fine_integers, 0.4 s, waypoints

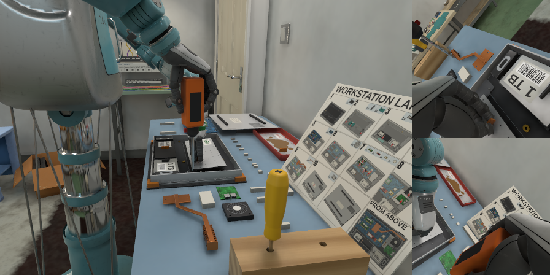R 336 -295 227, 2 0 -100, 97 26 2, 36, tips 15 19 124, 20 70 125, 4 70 125. L 368 -137 41, 10 13 -99, 6 99 13, 0, tips 15 -40 124, 24 -52 125, 6 -51 125. Base. Camera 261 -908 348, 16 94 -30, 99 -17 0
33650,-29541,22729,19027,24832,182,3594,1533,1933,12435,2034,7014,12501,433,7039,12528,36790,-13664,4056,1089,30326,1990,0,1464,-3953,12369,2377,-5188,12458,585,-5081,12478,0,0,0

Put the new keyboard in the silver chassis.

33648,-29576,22751,18943,24909,151,2169,1706,4834,11639,2027,5077,11905,408,6073,12214,36661,-13236,3656,682,30369,1969,23,1746,-7767,10163,2047,-3918,11886,387,-3074,11176,5,4,-4
